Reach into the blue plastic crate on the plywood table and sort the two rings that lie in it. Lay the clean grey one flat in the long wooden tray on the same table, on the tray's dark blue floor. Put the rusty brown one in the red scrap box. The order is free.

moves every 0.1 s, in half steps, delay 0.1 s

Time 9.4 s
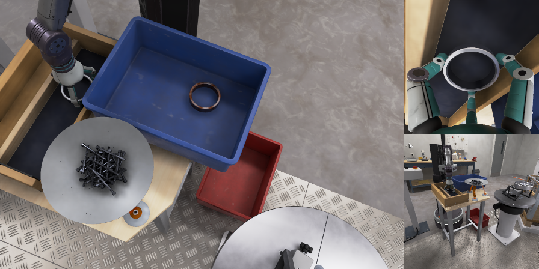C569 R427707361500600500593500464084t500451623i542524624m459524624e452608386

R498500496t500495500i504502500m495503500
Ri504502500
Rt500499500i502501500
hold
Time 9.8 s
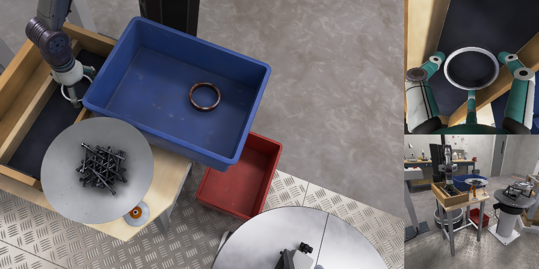C569 R427707361500600500593500464094t500446624i547527624m454527624e452607387

hold
R496504497
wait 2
R497504495
hold
R498502496
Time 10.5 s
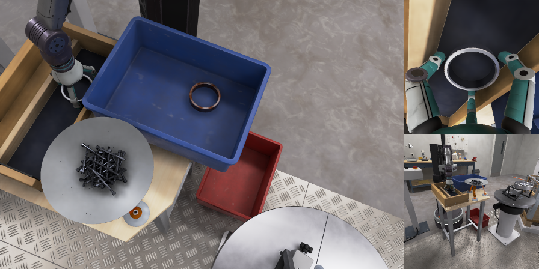C569 R427707361500600500593500464094t500446623i547527624m454527624e452608387

R498492496
R498478496
R498464496
R498456496
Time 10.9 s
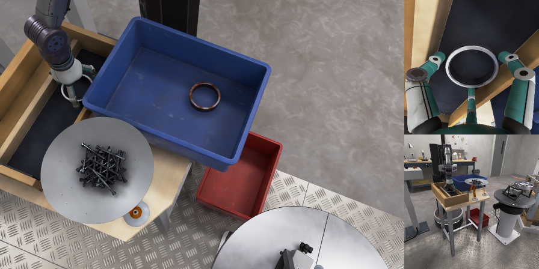C569 R427703361500600500593500464094t500446623i547527624m454527624e453604387

R500456496
R500462496
R498478496
hold
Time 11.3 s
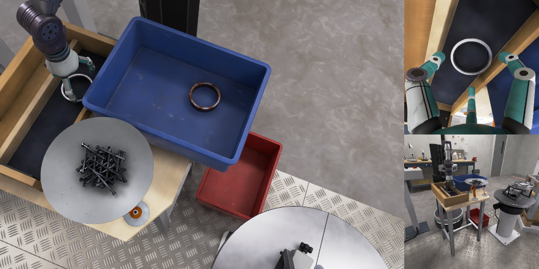C569 R427695361500600500593500464094t500446623i547527624m454527624e454598389

hold
hold
R498476496t500488500i510506500m490506500
R503446496t500485500i513508500m487508500
